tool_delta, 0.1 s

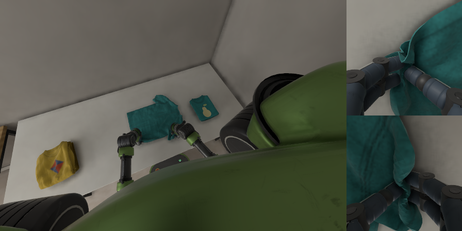R 19 862 256, -2 100 2, 74 3 -67, 0, tips 0 -8 146, 12 8 148, -12 8 148. L -251 863 208, -1 100 -3, 11 3 99, 1, tips 0 9 145, 12 -8 147, -12 -11 146. Base. Camera 881, 0 90 43, 100 0 0

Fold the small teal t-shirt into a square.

R500499501t500504499i500493499m500493498 L500503501500500500499t500497501i500505500m500504500 B500500500
